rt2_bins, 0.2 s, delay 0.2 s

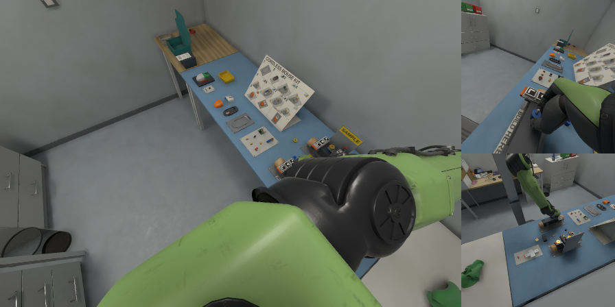R 171 -469 108, -1 29 -96, 100 3 0, 6, tips 15 32 124, 16 60 125, 7 45 63, -10 43 56. Base. Camera 104 -35 840, 40 -26 -88, -54 -84 0

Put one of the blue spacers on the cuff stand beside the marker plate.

0 128 128 128 128 128 128 245 127 116 132 126 139 131 128 128 128 128 128 128 128 128 128
